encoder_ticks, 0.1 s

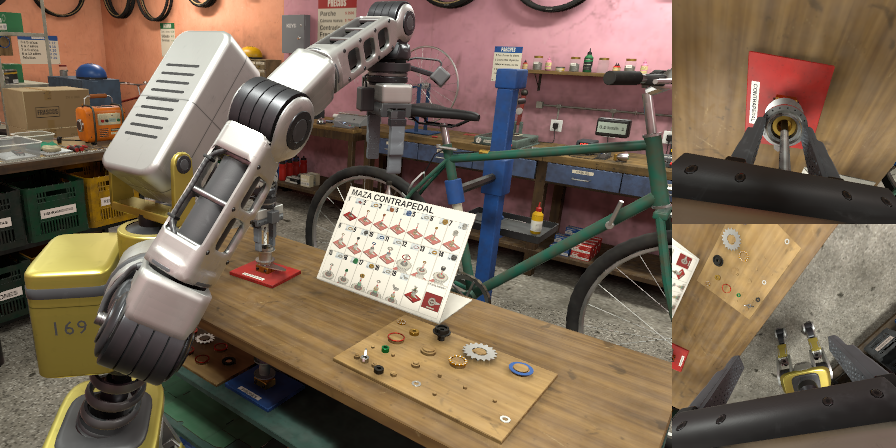R joints 150 -12 -132 38 -16 112 -138, 403 26 497, 0 0 -100, 0 -100 0, 110. L joints 64 91 -73 50 -84 84 90, 267 724 100, 0 0 -100, 76 65 0, 47. Torso joints 405. Base. Camera 141 -812 661, 21 93 -31, 98 -21 3
3755,1907,549,2484,1871,3319,477,110,2776,3084,1222,2617,1093,3001,3066,47,405,0,0,2048

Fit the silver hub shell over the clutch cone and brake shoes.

3755,1907,549,2484,1871,3319,477,110,2776,3084,1222,2617,1092,3001,3067,60,405,0,0,2048
